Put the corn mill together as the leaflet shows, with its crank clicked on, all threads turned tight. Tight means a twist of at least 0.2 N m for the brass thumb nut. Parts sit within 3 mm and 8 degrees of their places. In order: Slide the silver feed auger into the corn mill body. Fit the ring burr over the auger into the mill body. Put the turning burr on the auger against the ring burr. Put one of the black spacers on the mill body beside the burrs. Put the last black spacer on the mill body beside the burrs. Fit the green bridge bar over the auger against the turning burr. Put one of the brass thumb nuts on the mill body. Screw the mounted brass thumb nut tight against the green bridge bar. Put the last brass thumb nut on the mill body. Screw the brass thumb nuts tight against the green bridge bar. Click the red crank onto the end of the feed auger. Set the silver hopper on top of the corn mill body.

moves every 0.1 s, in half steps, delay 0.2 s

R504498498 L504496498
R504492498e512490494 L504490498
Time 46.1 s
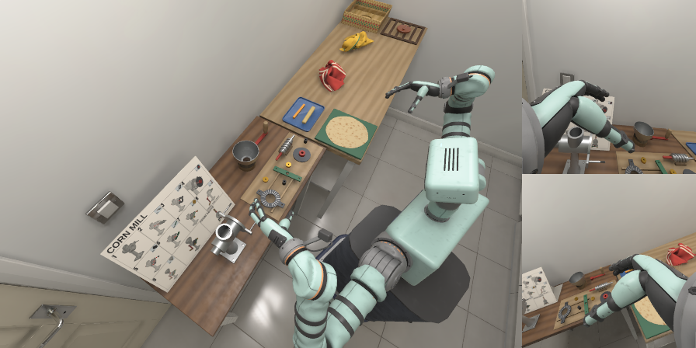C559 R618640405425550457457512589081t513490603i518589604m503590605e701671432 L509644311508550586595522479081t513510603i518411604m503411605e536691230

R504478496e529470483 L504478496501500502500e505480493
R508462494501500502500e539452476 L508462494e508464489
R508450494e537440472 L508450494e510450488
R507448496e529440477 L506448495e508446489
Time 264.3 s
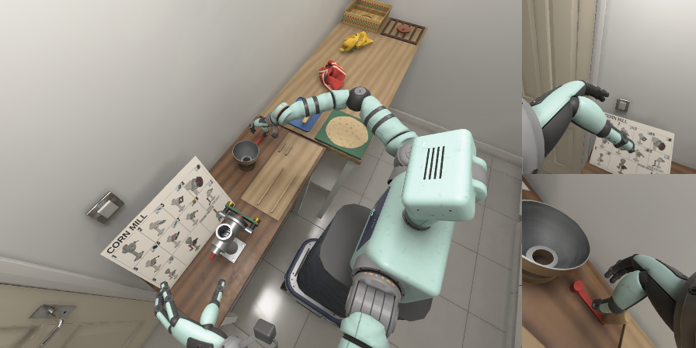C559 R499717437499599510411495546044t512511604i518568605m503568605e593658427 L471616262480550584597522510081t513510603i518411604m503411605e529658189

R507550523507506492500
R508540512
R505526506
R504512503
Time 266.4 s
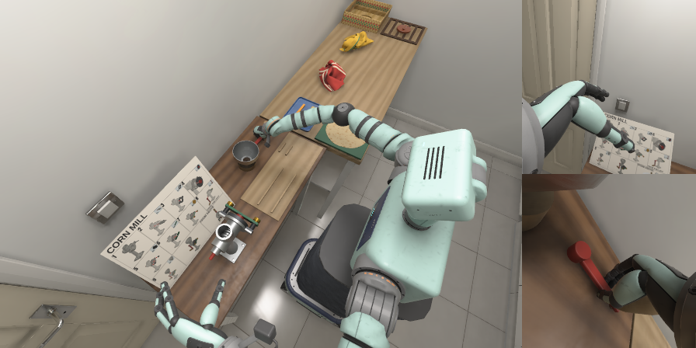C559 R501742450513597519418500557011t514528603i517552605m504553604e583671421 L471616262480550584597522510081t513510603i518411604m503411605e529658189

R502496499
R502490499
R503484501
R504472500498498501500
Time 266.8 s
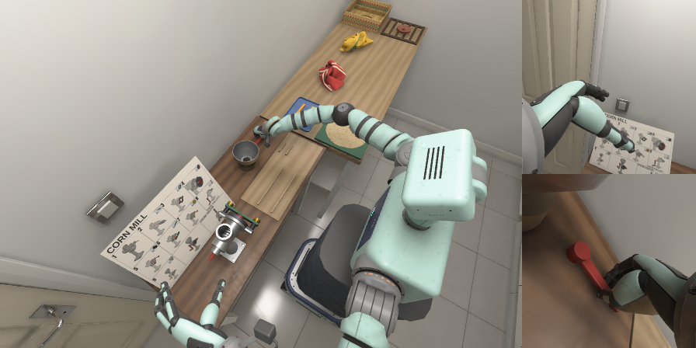C559 R501741449513597519418500557012t513528603i518552605m503552604e583671421 L471616262480550584597522510081t513510603i518411604m503411605e529658189

R507462496499496503500
R517460489499490507500
R527464482497482512500
R541476474494472519500
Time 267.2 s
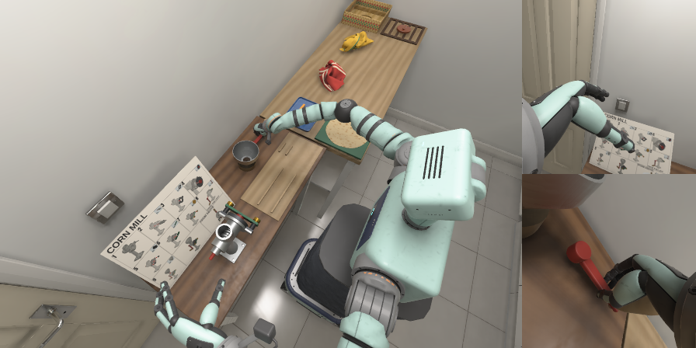C559 R501736449511598519416499555012t513528603i518552605m503552604e585668423 L471616262480550584597522510081t513510603i518411604m503411605e529658189

R552488466492466524500
R559494460491460527500
R561498457490456529500
R561500457490456529500
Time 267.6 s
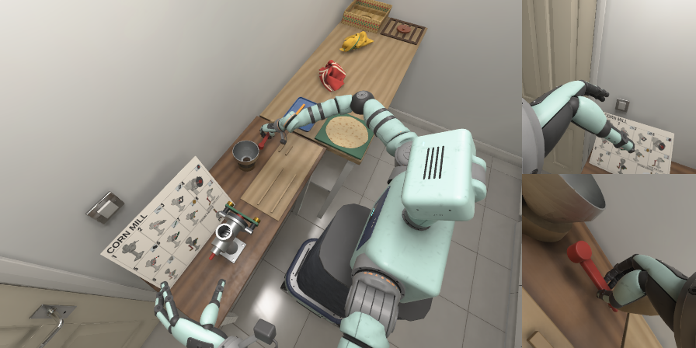C559 R509732442492599515407487536012t513528603i518552605m503552604e601664430 L471616262480550584597522510081t513510603i518411604m503411605e529658189

R561502457490456529500
R558502459491454527500
R550500462494454525500
R540498467500452518500
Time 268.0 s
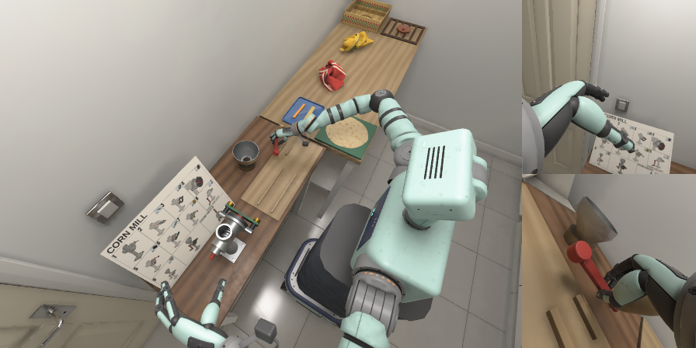C559 R521732433468595502405468506012t513528603i518552605m503552604e621666434 L471616262480550584597522510081t513510603i518411604m503411605e529658189

R531496472506450513500
R524494475510450506500
R517494476512450503500t503532483i499477489m501489495e469478500
R514494478514448502500e468482498
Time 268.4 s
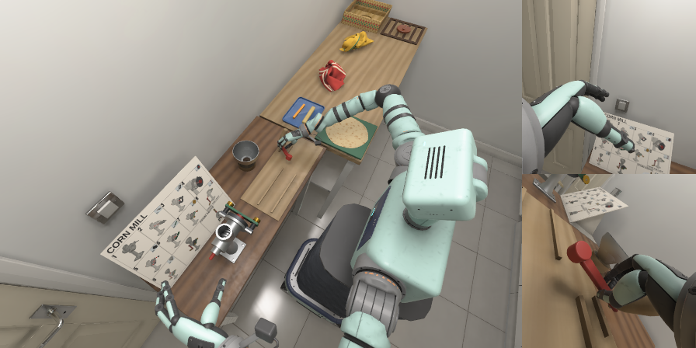C559 R529732426458590490414457472012t513528603i518552605m503552604e625660434 L471616262480550584597522510081t513510603i518411604m503411605e529658189

R515494480516448501500
R514494482516448501500
R511494481516448501500
R510492480516448501500
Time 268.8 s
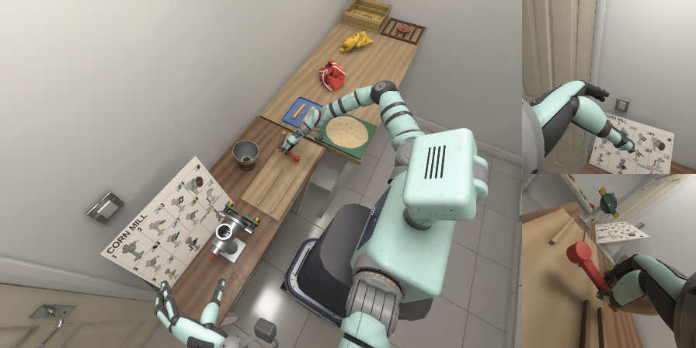C559 R532731421461591484433460438012t513528603i517552605m503552604e619655434 L471616262480550584597522510081t513510603i518411604m503411605e529658189

R512492479517448503500
R512492479517448503500
R512492479516448501500
R512492479516448501500
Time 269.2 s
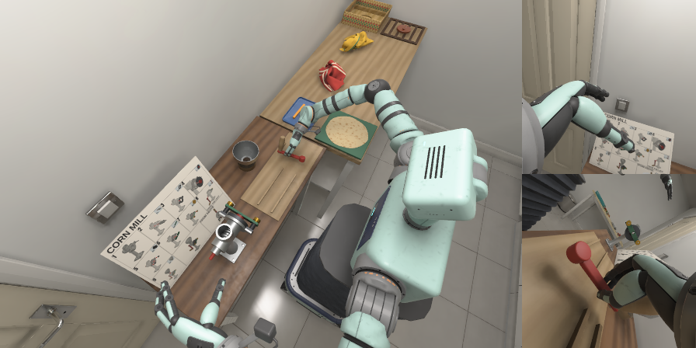C559 R534730416466592481463469413012t513528603i517552605m503552604e612653433 L471616262480550584597522510081t513510603i518411604m503411605e529658189

R512492479516448501500
R510492480517450503500
R510492480515450504500e459480484
R512492479514448502500
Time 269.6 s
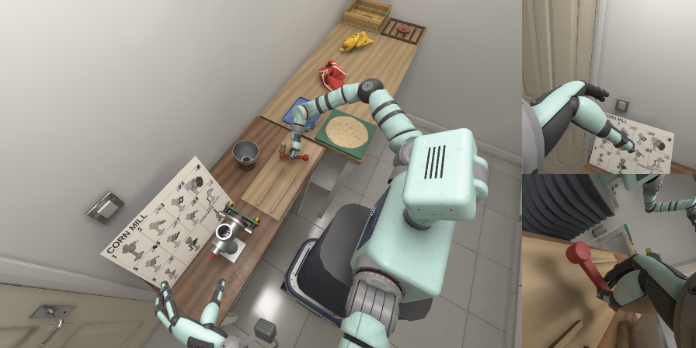C559 R536729412473594481500480402012t513528603i517552605m503552604e604651431 L471616262480550584597522510081t513510603i518411604m503411605e529658189

R512492479516448501500
R512494479517448503500
R511492481514452502500
R507494488509472500500
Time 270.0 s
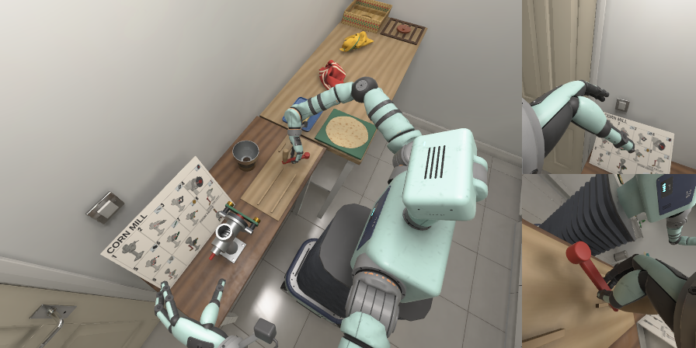C559 R539729407478596482537491408012t513528603i517552605m503552604e596647428 L471616262480550584597522510081t513510603i518411604m503411605e529658189

R505496496
hold
R503496501500500500500
R504498498500498500500
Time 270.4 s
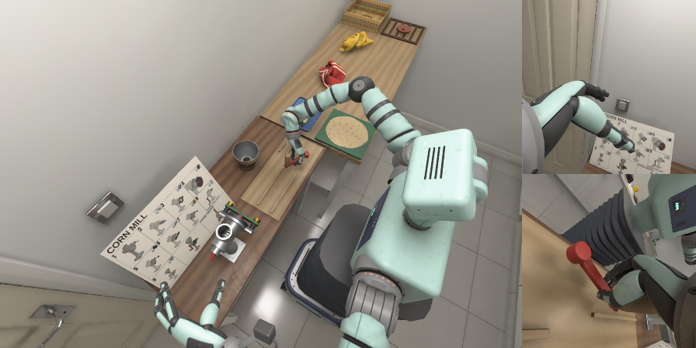C559 R540728405480597484553497415012t512528603i518552605m503553605e592644426 L471616262480550584597522510081t513510603i518411604m503411605e529658189

R505504493504486503500
R508514489508474503500
R506524490507478501500
R505532493504486500500
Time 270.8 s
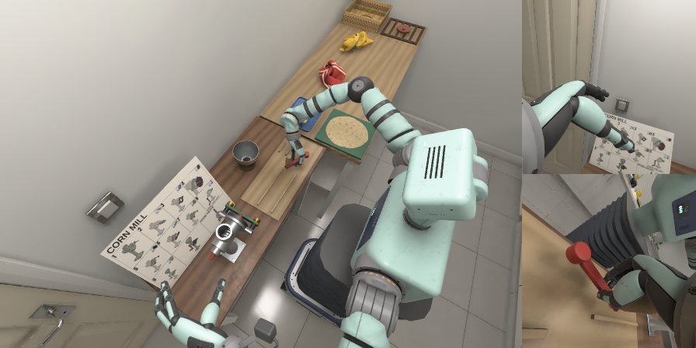C559 R540730404481597484559499419012t512528603i517552605m503553605e591644425 L471616262480550584597522510081t513510603i518411604m503411605e529658189

R503532496
R503526501t503532483m501488494
R504516500
R504506500
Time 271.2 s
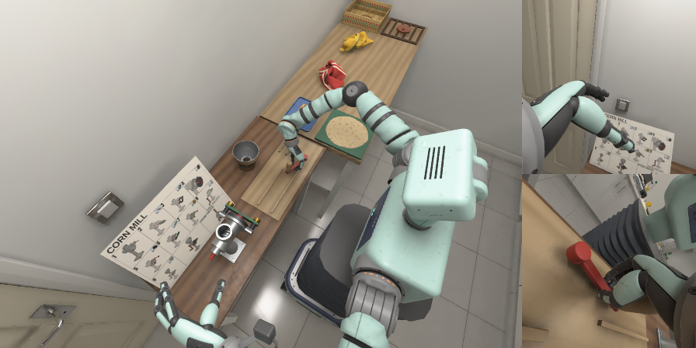C559 R540737403482597485566501425012t512528603i518552605m503553605e587648424 L471616262480550584597522510081t513510603i518411604m503411605e529658189

R503500501
hold
hold
R501492497501498502500
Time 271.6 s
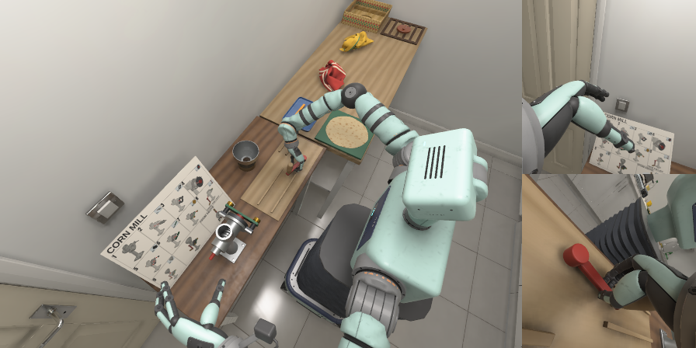C559 R541739403482597485566501425012t511528603i518551605m504553605e587650424 L471616262480550584597522510081t513510603i518411604m503411605e529658189

R497486495
R489484487500494500500t506531483m500486493
R481484480500490500500
R475488476500486500500
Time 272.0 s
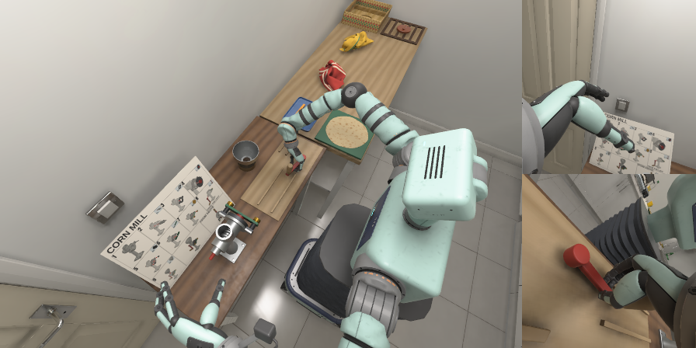C559 R540738402482597486567502426012t510528603i518551605m504553605e587649423 L471616262480550584597522510081t513510603i518411604m503411605e529658189

R474496475500486500500
R478504477500488500500
R486508485498492501500
R495508494498496501500
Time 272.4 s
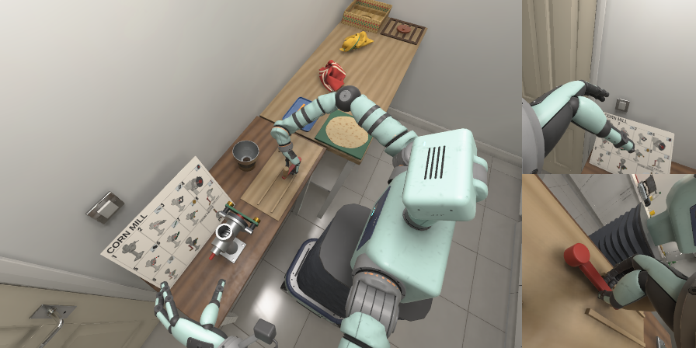C559 R534737397484597484574501433012t511528603i518551605m504553605e580649419 L471616262480550584597522510081t513510603i518411604m503411605e529658189

R501504497
R502500499
Rt507532483
hold
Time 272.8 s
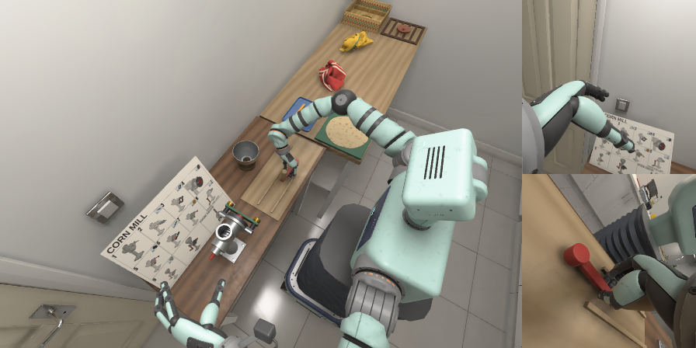C559 R532739395484597483576501435012t511528603i518551605m504553605e577652417 L471616262480550584597522510081t513510603i518411604m503411605e529658189

hold
R503498501t502517493i499488495m500493497 L510504511501504502500t500495501i500505501m500506500
Rt499500500i500499500m500501500 L516514528500510504500t500489501i500511501m500511500
Rt499499500i500501500m500502500 L525530546501518506500t500489501i500512501m500512500
